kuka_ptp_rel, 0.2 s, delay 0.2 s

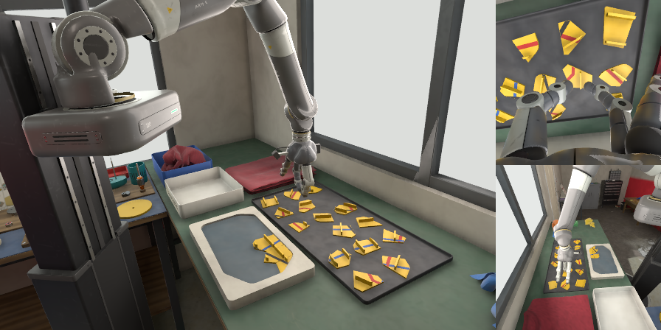R joints -45 66 3 90 -13 29 -68, 444 413 81, 0 -1 -100, -38 92 -1, 19, tips 0 -22 175, 30 125 157, 0 20 178, -30 124 157. Torso joints 991. Base. Camera 470 -570 560, -20 91 -36, 98 18 -8

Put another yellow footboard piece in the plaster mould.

PTP_REL {A1 -0.06, A2 0.53, A3 0.00, A4 -0.62, A5 -0.18, A6 0.07, A7 -0.22}
GRIP(19.6)
